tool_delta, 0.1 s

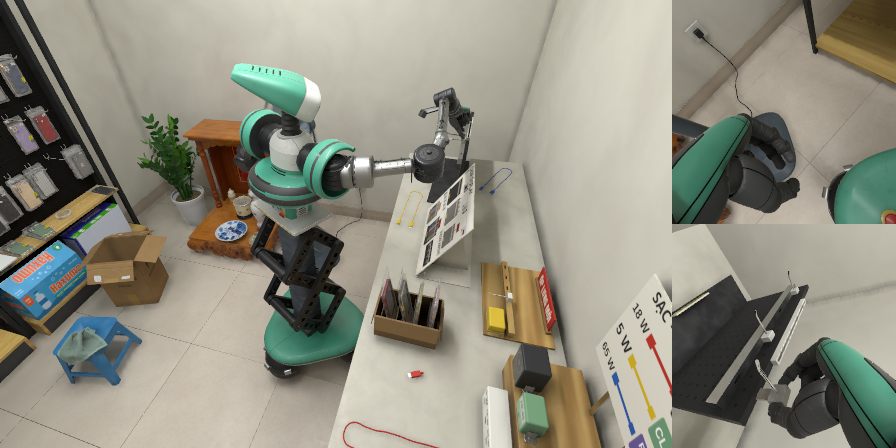R 487 630 1318, 47 86 -19, 34 2 94, 10, tips 15 30 124, 15 65 125, 6 45 63, -10 43 56, -22 42 51. L -216 1271 1481, -2 94 -33, -57 -28 -77, 17, tips 15 -31 124, 24 -62 125, 6 -62 125, -10 -40 66, -21 -39 60. Base. Camera 1828, -3 63 77, 100 5 0

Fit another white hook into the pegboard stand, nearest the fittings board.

R519524523499500500490t501509498i501493498m500500500r500500500l501499500 L500500500500500500501t500500500m500501500r500500500l500500500 B500500500
